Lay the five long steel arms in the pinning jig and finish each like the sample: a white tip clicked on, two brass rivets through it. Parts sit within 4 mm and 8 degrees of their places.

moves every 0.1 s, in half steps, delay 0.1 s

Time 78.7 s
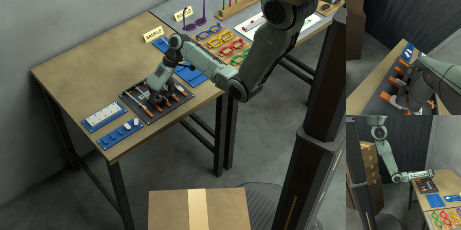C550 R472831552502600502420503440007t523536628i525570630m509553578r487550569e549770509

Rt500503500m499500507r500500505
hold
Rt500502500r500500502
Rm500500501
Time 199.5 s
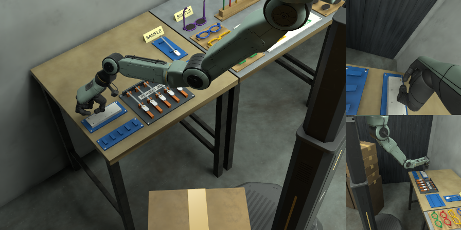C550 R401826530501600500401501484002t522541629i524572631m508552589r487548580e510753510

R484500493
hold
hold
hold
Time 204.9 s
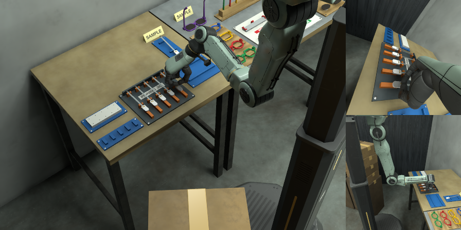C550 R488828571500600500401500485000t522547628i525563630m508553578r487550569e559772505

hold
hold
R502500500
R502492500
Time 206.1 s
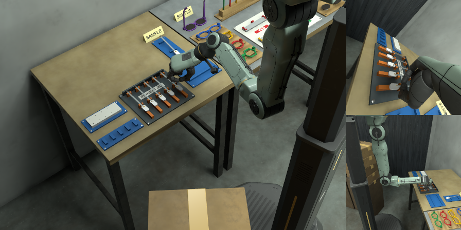C550 R490822571480597517402481493000t522548628i525563631m508553578r487550569e566774492

R506498494521514529500
R506496494521514529500
R508498496519512525500
R506500498515510519500
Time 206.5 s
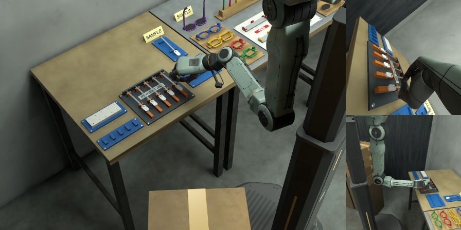C550 R490821570463587534408461499000t522548628i525563631m508553578r487550569e572774478

R502500500510506510500
hold
hold
hold
R498500498500496492500
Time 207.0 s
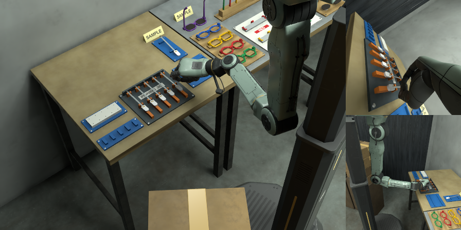C550 R491821571459582540410455500000t522548628i525563631m508553578r487550569e573773473

R496500498503494480500
R494498500505492472500
R494498500503492466500
R494498500503492464500
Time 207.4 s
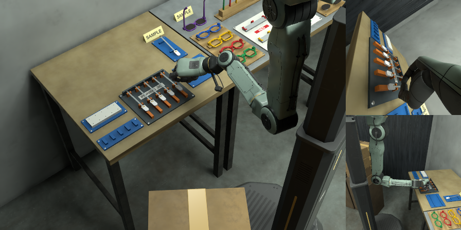C550 R490821570468586540406467495000t522548628i525563631m508553578r487550569e573774475

R494498500505492464500
R494500500505490466500
R494500500503490466500
R492500498503492464500
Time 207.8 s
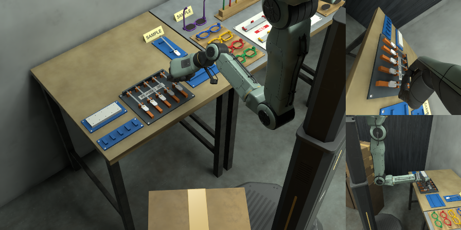C550 R490821570487590542401491489000t522548628i525563631m508553578r487550569e571774482

R492500498503492464500
R494502498503490464500
R494502500503490466500
R494500500503492470500
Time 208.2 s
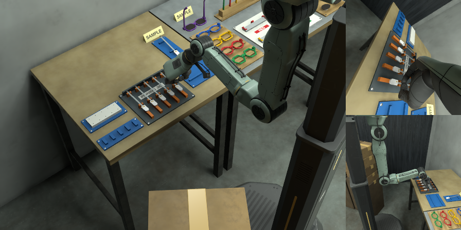C550 R490821570511589545404521482000t522548628i525563631m508553578r487550569e566774489

R494500500503494476500t502503499r500501500
R498500498502496486500
hold
hold
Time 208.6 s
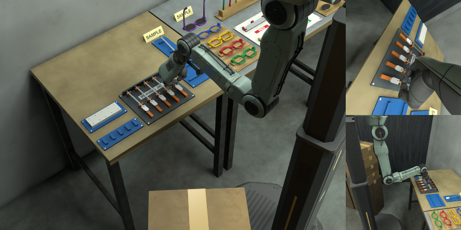C550 R489821570524584548410538478000t522548628i525563631m508553578r487551569e561774494

R500500500
R498500500498500502500
R498502502492502506500
R500502504486504512500
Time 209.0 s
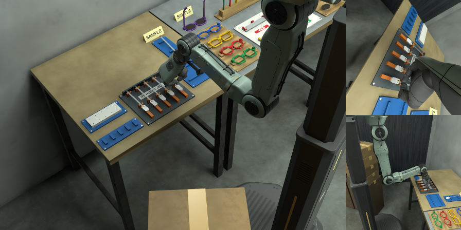C550 R489821570524584548410538478000t522548628i525563631m508553578r487551569e561774494

R502502504481506517500
R504502504477506521500
R504502504475506523500
R502502506475506523500
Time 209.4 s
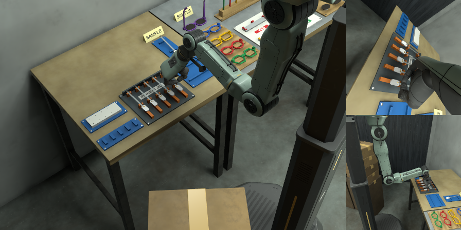C550 R489822570515593535406524477000t522548628i525563631m508553578r487551569e561774496

R502504506475506523500
R502504506475506523500
R504504504475506521500
R504504504475506521500
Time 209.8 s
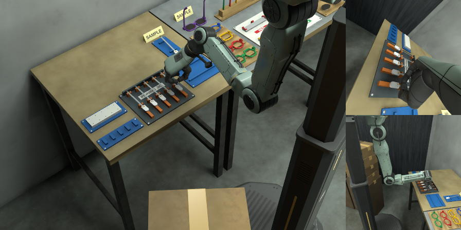C550 R489823570499599516402502479000t522548628i525563631m508553578r487551569e561773499

R502504504477506521500
R502504504479506517500
R502512502488502510500
R500518500t500503499i500497498
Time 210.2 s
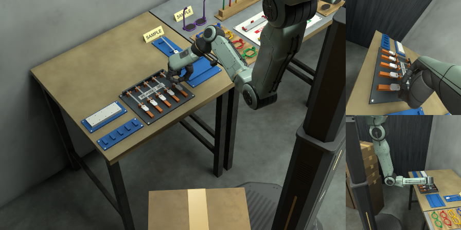C550 R489824571484599499402484485000t522548628i525563631m508553578r487551569e561773502

R498512500
hold
hold
hold
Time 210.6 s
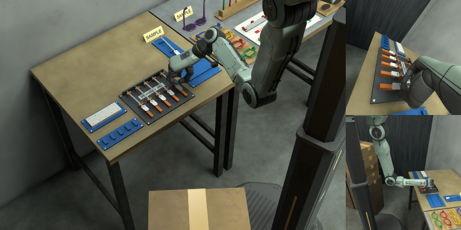C550 R488826571483598497403482485000t522548628i525563631m508553578r487551569e561773503

R500504500
R500510500
R500508500
R500506500
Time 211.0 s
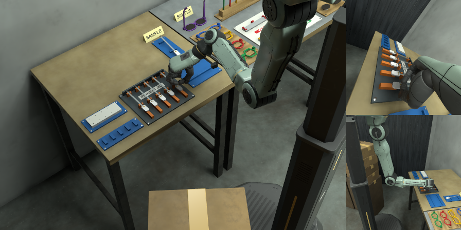C550 R488828571483598497403483485000t522548628i525563631m508553578r487551569e561773503

R500504500
R500504500
hold
hold
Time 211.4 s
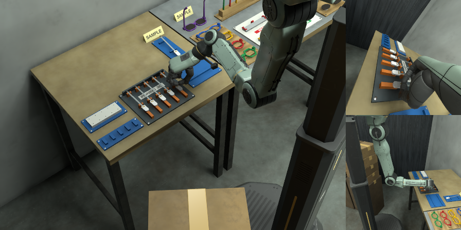C550 R488828571483598497403483485000t522548628i525563631m508553578r487551569e561773503

hold
R500502500
R500504500t501502499i501497499
Rt500501500i500499500
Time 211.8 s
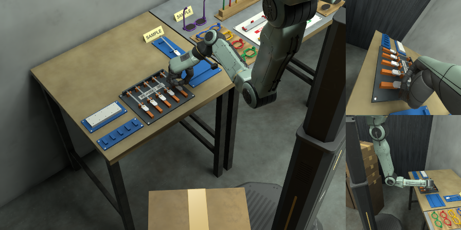C550 R488829571483598497403483485000t522548628i525563631m508553578r487551569e561773503

Rt500499500i500501500
Rm500500501
Rt500497500i499504500m500500502r500499504
Rt500493500i499507500m500501505r500499506
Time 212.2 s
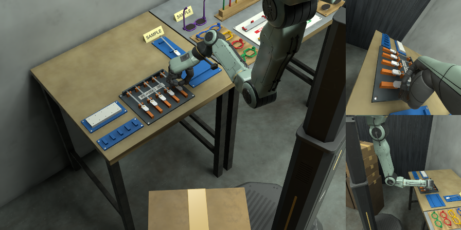C550 R488829571483598497403483485000t522547628i525564631m508553579r487551569e561773503

Ri499507500m500500505r500498508
Rt500496500m500501505r500499506
Rm500500503r500499504
Rm499500503
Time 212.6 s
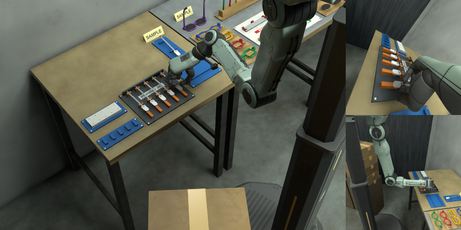C550 R488829571483598497403483485003t522541629i524572631m508554585r487549578e561773503

Rr500500501
Rm500500502r500500501
Rm500500502
hold
Rm500499502
R500498500
R500488500
R502478500t501499500i500502499
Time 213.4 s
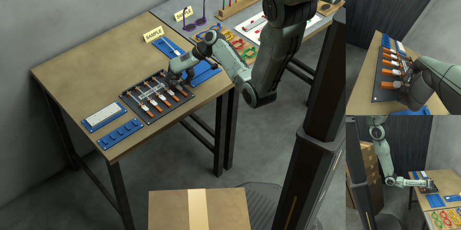C550 R488829571483598497403483485003t522540629i524572631m508552589r487549580e561773503

R510466498500500498500t500495500i499505499
R522456497500500494500t500491502i499508500
R538446495502500488500t500489501i499510500
R552442494503500484500t500489501i499511500
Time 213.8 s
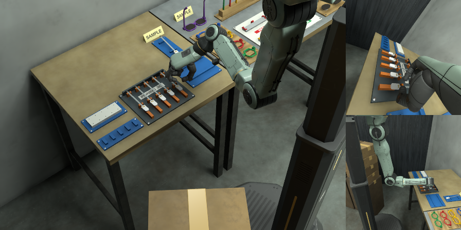C550 R491822570485599498402485485010t522536629i523577630m508552589r487549580e562773502

R556444494501500482500t499489502i498511502
R550450496501500484500t499493501
R536464497500500488500
R522478497500500492500i500501500
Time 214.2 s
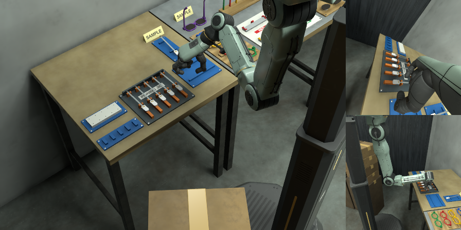C550 R502811570495600500401495485028t522524631i522589632m508552589r487549580e563773501

R510490498
hold
hold
hold
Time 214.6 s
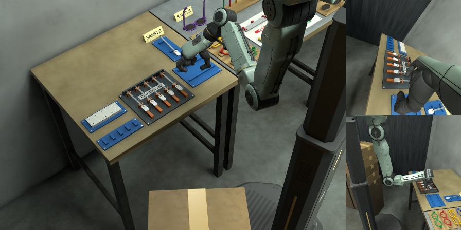C550 R506807569499600500401499485031t521522631i521591632m508552589r487549580e563773501

hold
hold
hold
hold
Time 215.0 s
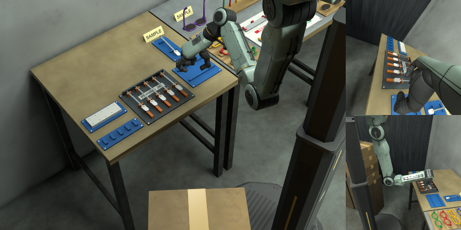C550 R506807569500600500401500485031t521522631i521591632m508552589r487549580e563773501

hold
hold
hold
hold
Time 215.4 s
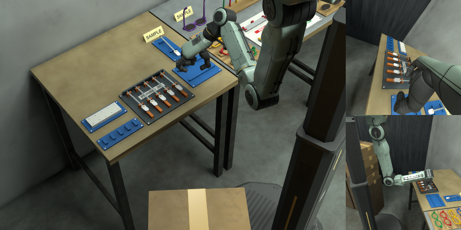C550 R506807569500600500401500485031t521522631i521591632m508552589r487549580e563773501

done
